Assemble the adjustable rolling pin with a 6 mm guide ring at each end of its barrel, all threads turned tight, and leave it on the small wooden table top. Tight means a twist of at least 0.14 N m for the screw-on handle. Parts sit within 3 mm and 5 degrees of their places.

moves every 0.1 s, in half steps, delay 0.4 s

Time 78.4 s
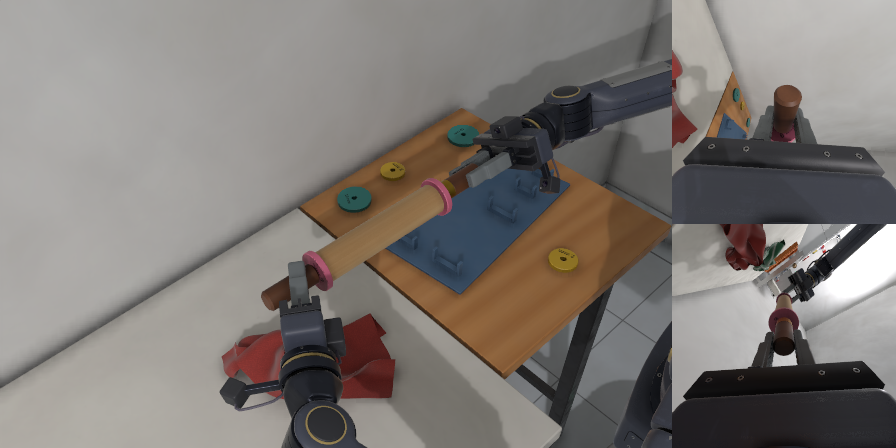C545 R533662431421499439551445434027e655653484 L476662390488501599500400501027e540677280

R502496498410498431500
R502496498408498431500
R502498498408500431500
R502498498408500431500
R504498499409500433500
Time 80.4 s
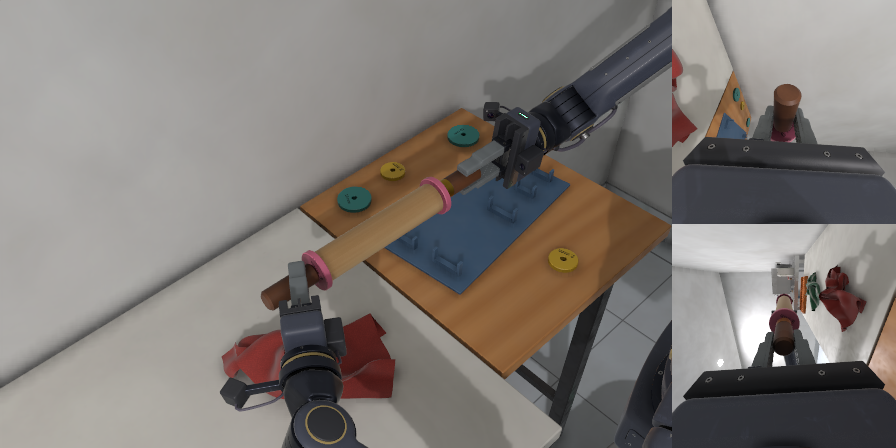C545 R533662431421500439496600505027e639612474 L476662390488501599500400501027e540676280

hold
R504498499472500478500
R504498499451498462500
R504498499459498469500
R502498500484500489500
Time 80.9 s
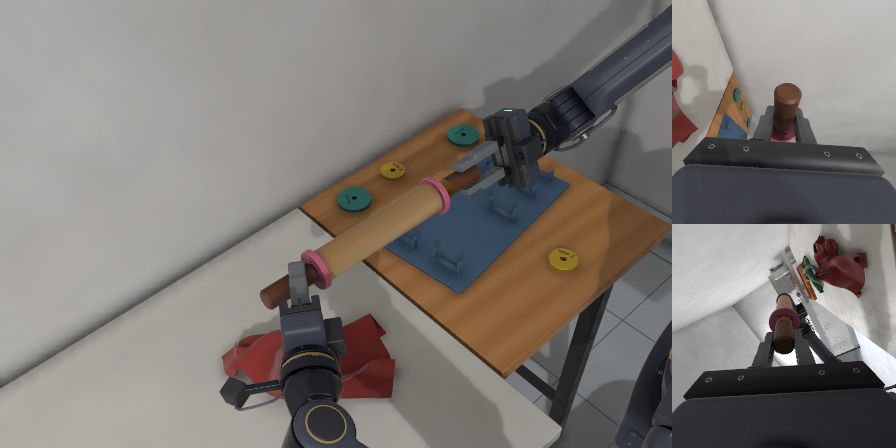C545 R533662431421499439526590465027e637610473 L476662390487501599500400501027e540676280

R504498499
hold
R504498499500500500539
hold
hold
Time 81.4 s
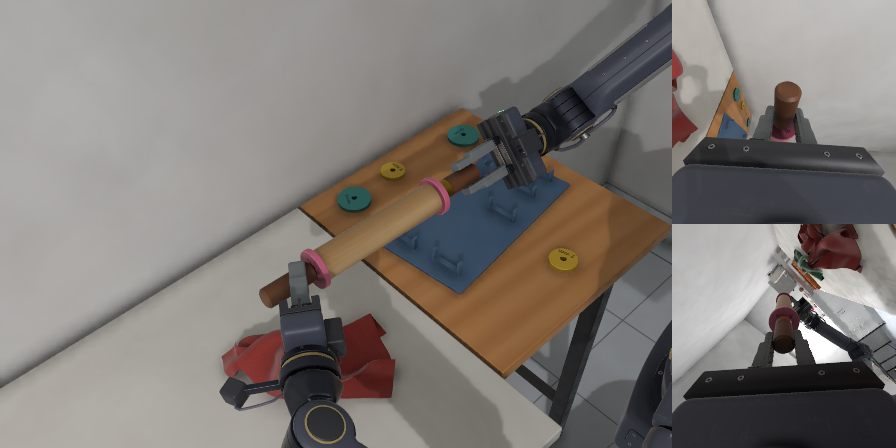C545 R533662431421499439541573445027e637610472 L476662390488501599500400501027e540676280

hold
hold
hold
hold
hold
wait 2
